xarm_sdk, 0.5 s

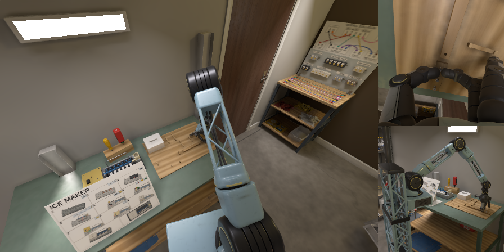R 749 -113 28, 0 0 -100, 86 50 0, 1, tips 0 -14 158, 30 112 168, 0 11 160, -30 111 168. Base. Camera 20 184 928, 71 -17 -69, -24 -97 0
arm.set_servo_cartesian([749.0, -112.5, 27.9, 179.9, 0.1, 120.3])
arm.set_gripper_position(7)
arm.move_thumb(0.0, -14.0, 158.3)
arm.move_index(30.3, 111.6, 167.8)
arm.move_middle(0.0, 10.6, 160.1)
arm.move_ring(-30.3, 111.1, 167.6)
base.move(0.0, 0.0, 0.0)

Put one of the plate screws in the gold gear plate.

arm.set_servo_cartesian([748.3, -110.1, 70.6, 179.9, 0.1, 120.3])
arm.set_gripper_position(0)
arm.move_thumb(0.0, -11.2, 157.0)
arm.move_index(30.3, 113.2, 165.9)
arm.move_middle(0.0, 7.1, 157.8)
arm.move_ring(-30.3, 105.3, 171.1)
